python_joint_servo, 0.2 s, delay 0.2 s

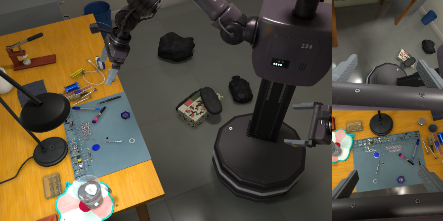R joints 10 130 -2 92 -78 15 -32, 425 -604 337, 29 -41 -86, -81 -59 0, 110. L joints 90 52 -71 110 -67 44 -96, 406 37 246, -27 -74 -61, -93 3 37, 110. Torso joints 584. Camera 1102 -105 1065, -59 -25 -77, -33 94 -5
right.servo_j([0.175, 2.267, -0.043, 1.608, -1.369, 0.261, -0.559])
right.gripper.move(0.110)
left.servo_j([1.565, 0.911, -1.232, 1.916, -1.172, 0.773, -1.681])
left.gripper.move(0.110)
torso.move(0.584)

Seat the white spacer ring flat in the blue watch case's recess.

right.servo_j([0.171, 2.274, -0.036, 1.599, -1.373, 0.270, -0.565])
left.servo_j([1.572, 0.907, -1.227, 1.912, -1.177, 0.778, -1.676])
torso.move(0.561)
